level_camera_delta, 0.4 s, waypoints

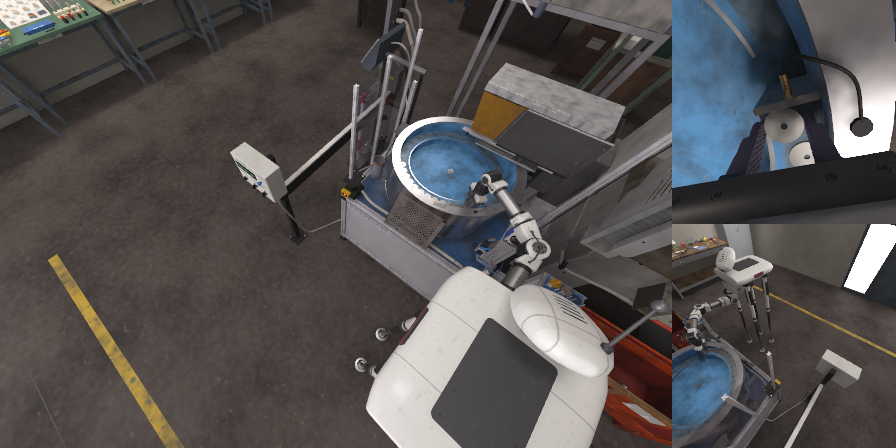R 716 1134 728, 1 100 2, 4 2 -100, 45. Base. Camera 1235, -1 88 47, 100 1 0

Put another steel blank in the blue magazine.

R500485500499500500490 B500500500
